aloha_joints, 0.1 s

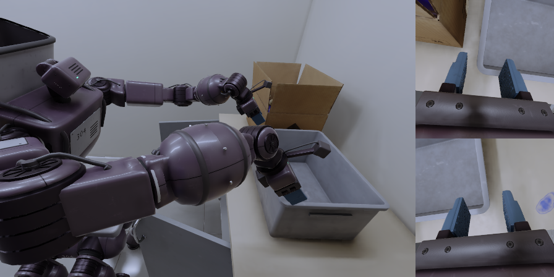R joints 117 66 -94 79 -99 54 46, 854 -271 1141, 65 0 -76, 0 -100 0, 50. L joints 92 38 -40 75 -138 88 43, 853 113 1136, 65 1 -76, 0 -100 -2, 50. Torso joints 174. Camera 633 -596 1494, 2 83 -55, 100 1 4
[1.609, 0.658, -0.690, 1.317, -2.402, 1.532, 0.755, 0.53, 2.042, 1.152, -1.633, 1.384, -1.729, 0.944, 0.809, 0.54, 0.174]

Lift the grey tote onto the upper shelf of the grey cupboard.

[1.620, 0.618, -0.710, 1.183, -2.419, 1.439, 0.704, 0.53, 1.995, 1.079, -1.625, 1.257, -1.717, 0.901, 0.753, 0.54, 0.174]
